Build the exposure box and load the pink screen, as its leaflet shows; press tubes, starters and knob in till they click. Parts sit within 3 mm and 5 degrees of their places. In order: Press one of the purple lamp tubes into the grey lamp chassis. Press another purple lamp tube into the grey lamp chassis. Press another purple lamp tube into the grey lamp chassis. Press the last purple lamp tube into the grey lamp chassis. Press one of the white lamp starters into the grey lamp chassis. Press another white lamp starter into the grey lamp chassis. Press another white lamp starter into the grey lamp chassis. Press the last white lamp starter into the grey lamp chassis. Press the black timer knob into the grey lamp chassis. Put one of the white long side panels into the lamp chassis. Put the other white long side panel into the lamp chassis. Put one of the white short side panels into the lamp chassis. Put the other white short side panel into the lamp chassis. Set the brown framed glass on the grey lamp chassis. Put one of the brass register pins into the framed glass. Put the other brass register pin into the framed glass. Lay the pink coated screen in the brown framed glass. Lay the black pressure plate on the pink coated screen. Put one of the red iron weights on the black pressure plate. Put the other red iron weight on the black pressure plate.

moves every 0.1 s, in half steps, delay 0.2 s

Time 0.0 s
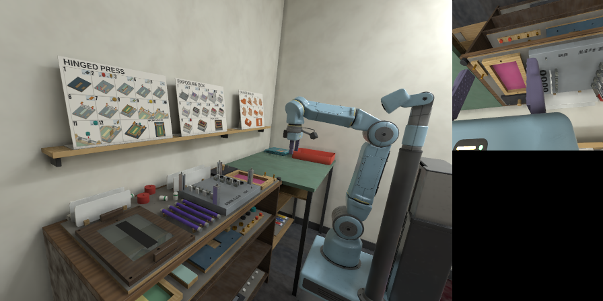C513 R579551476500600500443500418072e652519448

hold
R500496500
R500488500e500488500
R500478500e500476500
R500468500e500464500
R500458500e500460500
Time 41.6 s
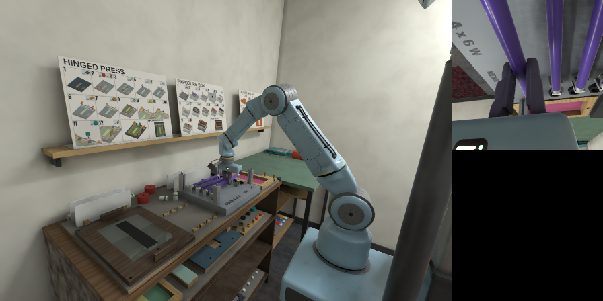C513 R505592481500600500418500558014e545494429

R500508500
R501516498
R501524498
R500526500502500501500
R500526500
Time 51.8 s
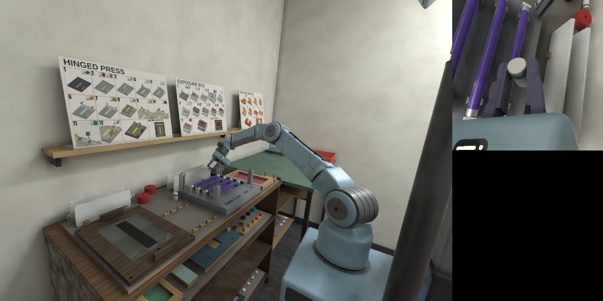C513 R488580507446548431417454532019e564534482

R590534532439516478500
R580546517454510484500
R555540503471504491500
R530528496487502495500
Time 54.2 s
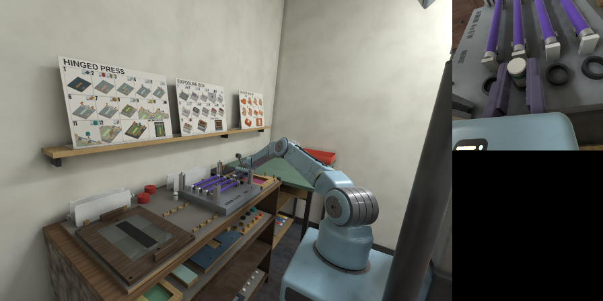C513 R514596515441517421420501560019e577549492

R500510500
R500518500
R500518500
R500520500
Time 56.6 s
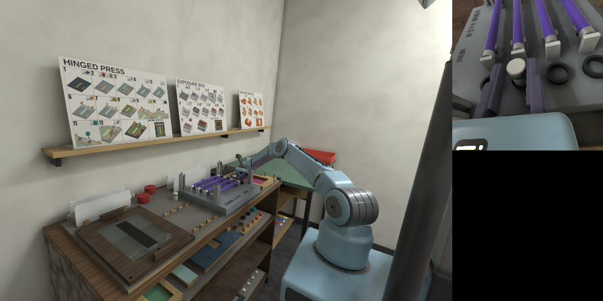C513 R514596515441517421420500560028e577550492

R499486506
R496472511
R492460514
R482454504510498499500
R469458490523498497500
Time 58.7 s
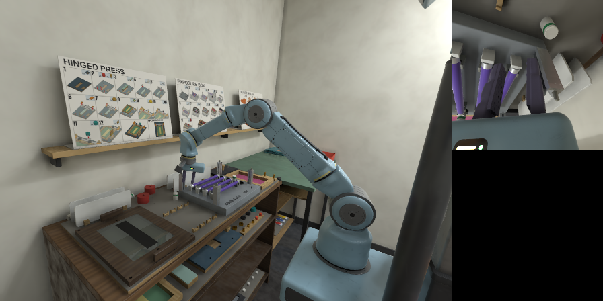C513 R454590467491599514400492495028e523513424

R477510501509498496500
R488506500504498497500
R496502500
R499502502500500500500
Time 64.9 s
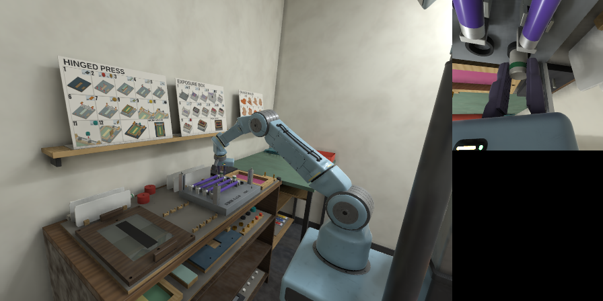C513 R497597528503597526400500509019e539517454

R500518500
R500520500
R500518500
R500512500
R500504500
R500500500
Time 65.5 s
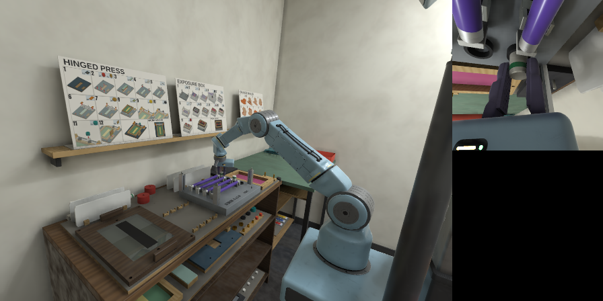C513 R497598528503596526400500509019e539517454

R500498500
hold
R500496500
hold
hold
R500500500
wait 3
R500500500500500500500
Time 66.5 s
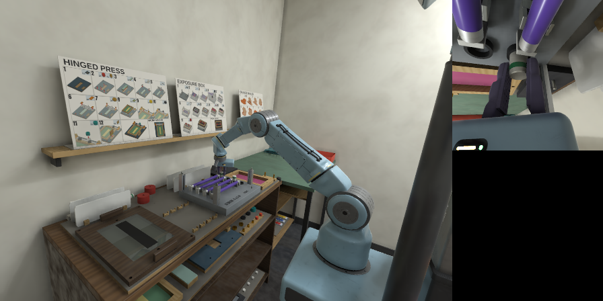C513 R497598528502597526400500509019e539517454

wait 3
R500500500500500500510
R500498500501500498508
hold
R500500500
hold
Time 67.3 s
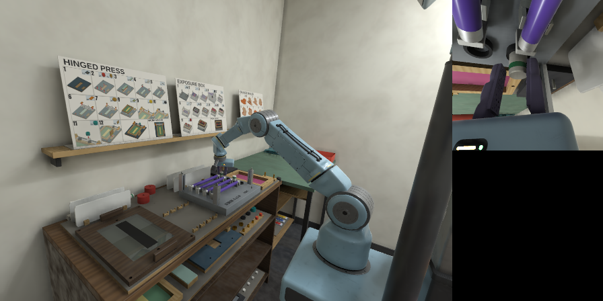C513 R497597528503596526400500509028e539517454

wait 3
R498494499
R496486495
R488470489499498502500
R477460480499494502500
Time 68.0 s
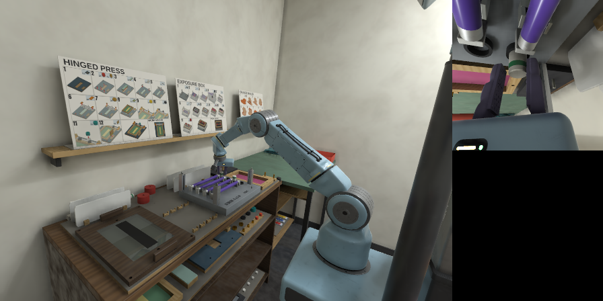C513 R497596528503596526400500509028e539516453

R456460464499486502500
R435472448499476502500
R417484435500468504500
R405490429502462505531
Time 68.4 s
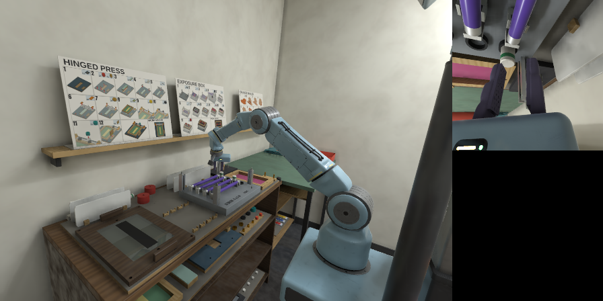C513 R487588520499597526400499498028e538513448

R398494425502458505500
R396496424503458506500
R399496426505460507500
R398494425505460507500
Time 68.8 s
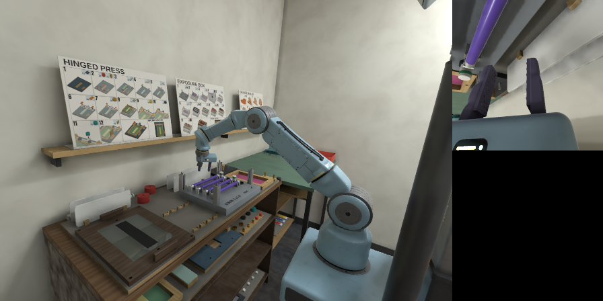C513 R466587503487596525405495468053e532513442

R396496424505460507500
R398496425508460507500
R403498423510460508500
R405506420510460508500
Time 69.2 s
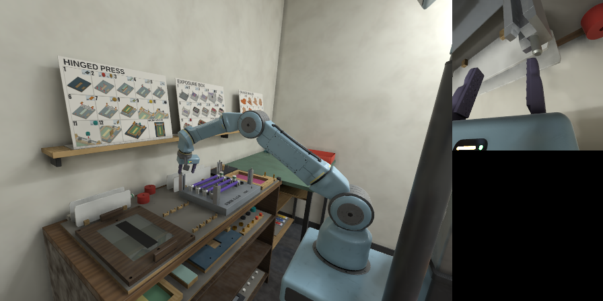C513 R443585487474594523420493441059e525518436

R414520416511462509500
R426534411514464508500
R439542411512466507500
R448546416512468507500
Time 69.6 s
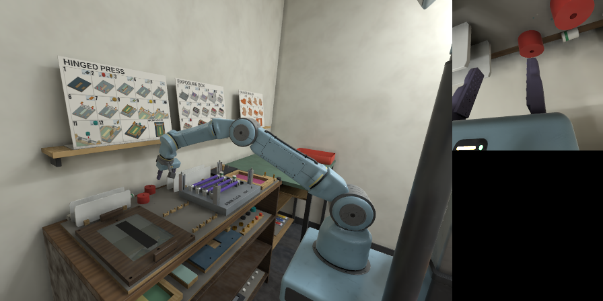C513 R425589468463590522441496419059e518525428

R462536437510476506500
R477520460505486503500
R490512481502492501500
R495506493
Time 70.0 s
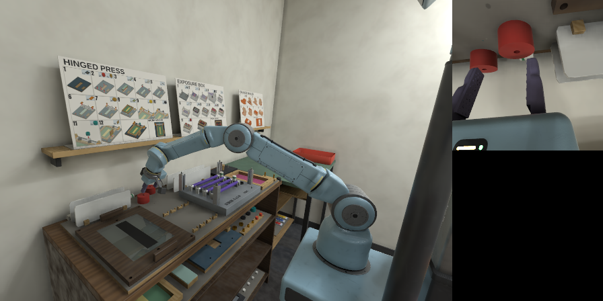C513 R416597453456587521457500410059e513528423

R499500497
R498500499502500501500
hold
hold
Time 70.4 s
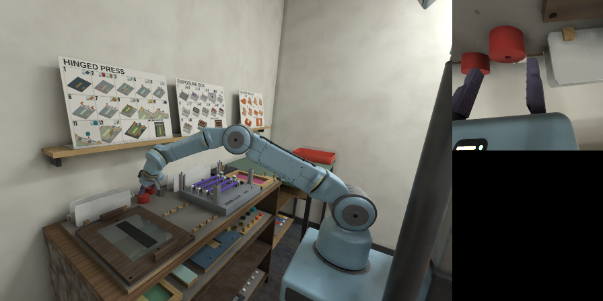C513 R415598452455587521458500409059e513529422

R495510504
R492522507499500502500
R485536510
R482540513
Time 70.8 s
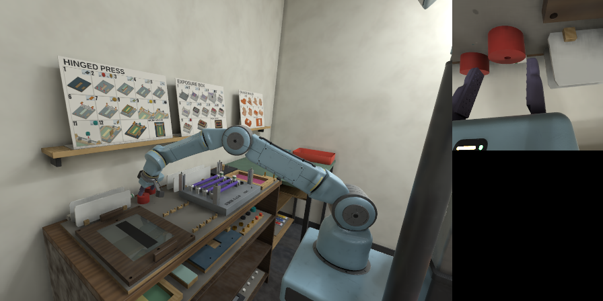C513 R414600453454587521459500409059e512531422

R481540510
R485530510
R492518507
R497510505
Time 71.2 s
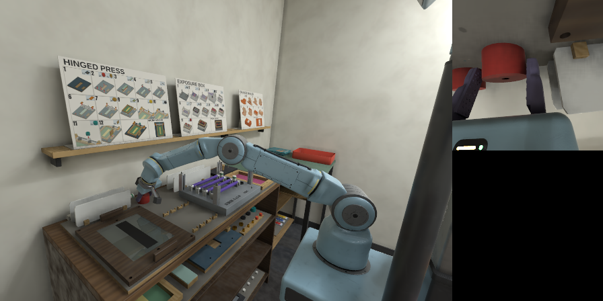C513 R410608455454586521459500409059e509541424

hold
R501500503
R499500502500500500460
R500500500500502500460
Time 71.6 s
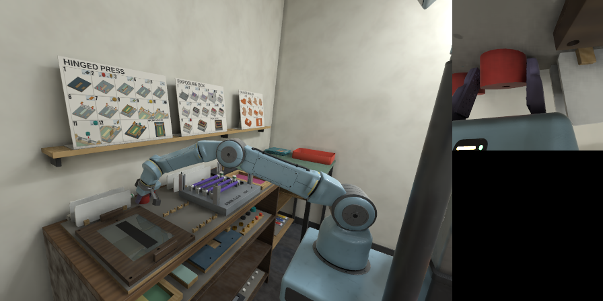C513 R410609456454586521459500409059e508542425

R500500500500500500460
R500500500500500500460
R500500500500500500490
R500500500500500500490
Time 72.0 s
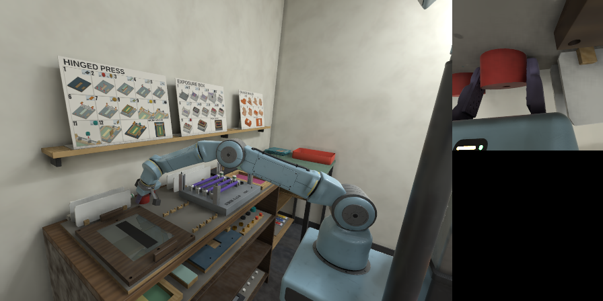C513 R410609456454586521458500409051e508542424

R500500500500500500490
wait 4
R500492500
R503480499
R514464492
R528458483
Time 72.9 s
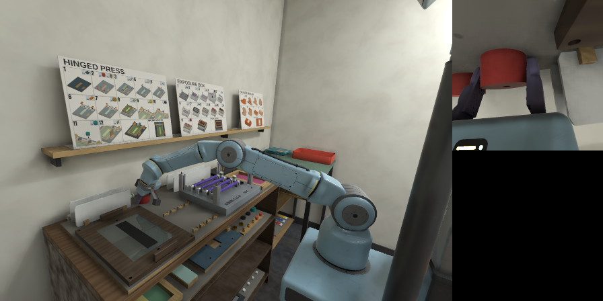C513 R410609456454587520458499409050e509541425

R546462471
R564472460
R577478452
R587484446
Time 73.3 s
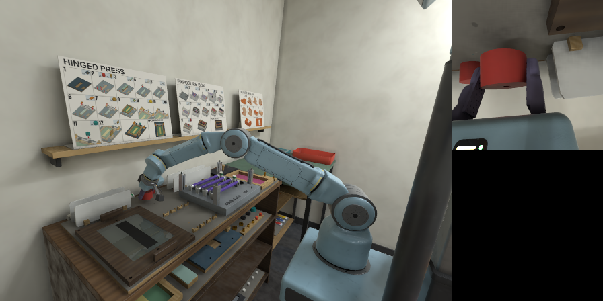C513 R418601451454586520458499409050e515524421

R594490442
R599494441
R602502440
R604508441
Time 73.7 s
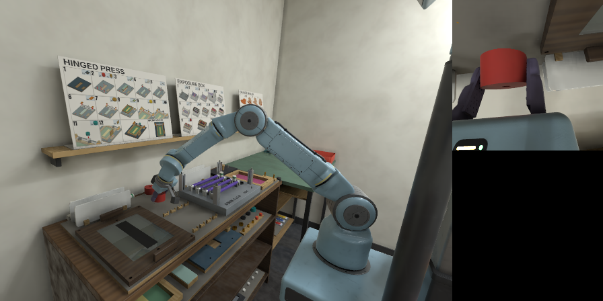C513 R440599438454586521458499409050e526506411

R603512443
R598514447
R582512456
R556508469501500498500
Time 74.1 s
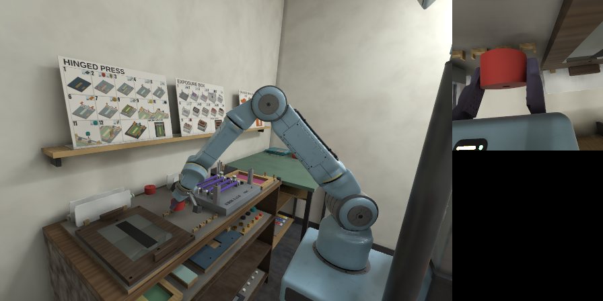C513 R462602426454586520458499409050e535495398

R532504484
R516500493
R506498497
hold
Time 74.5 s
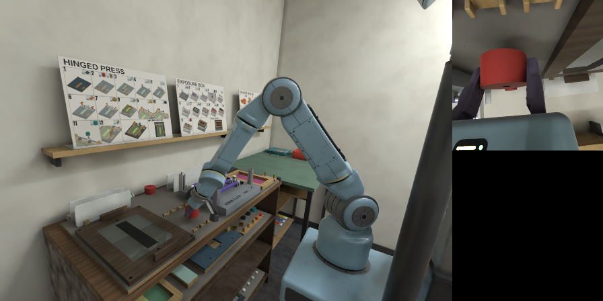C513 R471603422454587520458499409050e538493393

hold
R500506500
R500516500
R500524500
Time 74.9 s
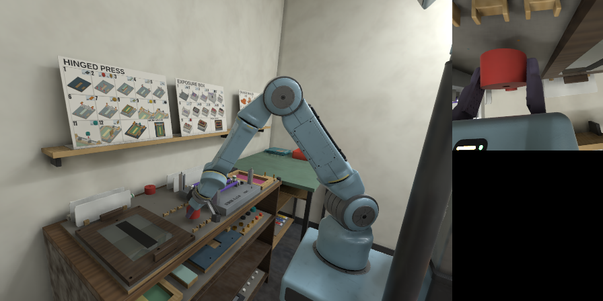C513 R471603421454587520458499409050e537493393

R500524500
R500518500
R500508500
R500502500
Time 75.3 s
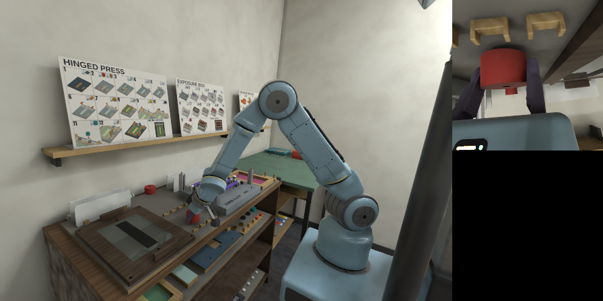C513 R471609421454587520458499409050e533497392

hold
hold
R500498500
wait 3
R500500500500500500510
R500502500500500500508
